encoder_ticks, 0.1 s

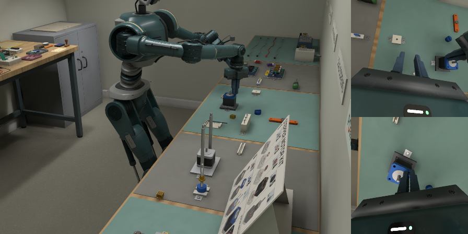R joints 87 5 -97 68 -90 83 -65, 511 20 80, 0 0 -100, 78 63 0, 5. L joints 47 54 -51 132 -143 85 57, 473 198 148, 67 -6 -74, -10 -100 0, 26. Torso joints 420. Base. Camera 820 -1769 714, -30 87 -40, 94 33 0
3041,2107,950,2826,1024,2989,1304,5,2584,2658,1469,3545,418,3014,2699,26,420,0,0,2048

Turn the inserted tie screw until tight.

3040,2107,951,2826,1022,2990,1629,0,2584,2658,1469,3545,418,3014,2699,26,420,0,0,2048
